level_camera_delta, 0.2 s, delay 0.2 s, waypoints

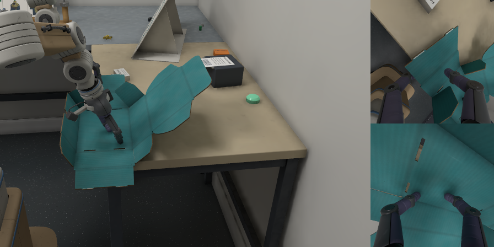R -169 617 949, 29 94 20, -56 0 83, 50, tips 0 -33 146, 0 33 146. L -278 587 1195, 50 87 -4, 81 -48 -34, 51, tips 0 34 146, 0 -34 147. Base. Camera 636, 2 52 85, 100 -5 0

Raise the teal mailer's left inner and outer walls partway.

R500515497499499500512t500495502i500506502 L502442458501541502498t500500500i500501500 B500500500
